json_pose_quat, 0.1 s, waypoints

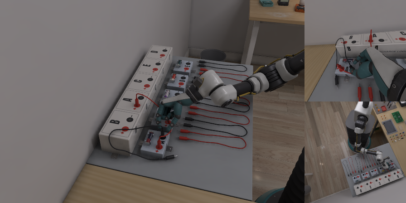R 564 -436 886, 61 36 -70, 51 -86 0, 8, tips 15 31 125, 15 63 125, 6 44 73, -10 41 64, -22 39 58. Base. Camera 980 147 1576, -42 -66 -63, -84 54 -2
{"arm": {"position": [0.564, -0.436, 0.886], "rotation": [0.101, -0.889, -0.247, -0.372], "gripper": 0.008, "thumb": [0.015, 0.031, 0.125], "index": [0.015, 0.063, 0.125], "middle": [0.006, 0.044, 0.073], "ring": [-0.010, 0.041, 0.064], "little": [-0.022, 0.039, 0.058]}, "base": [0.000, 0.000, 0.000]}

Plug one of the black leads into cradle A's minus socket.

{"arm": {"position": [0.545, -0.448, 0.906], "rotation": [0.101, -0.889, -0.248, -0.372], "gripper": 0.014, "thumb": [0.015, 0.026, 0.124], "index": [0.015, 0.068, 0.125], "middle": [0.006, 0.044, 0.072], "ring": [-0.010, 0.041, 0.065], "little": [-0.021, 0.039, 0.058]}}
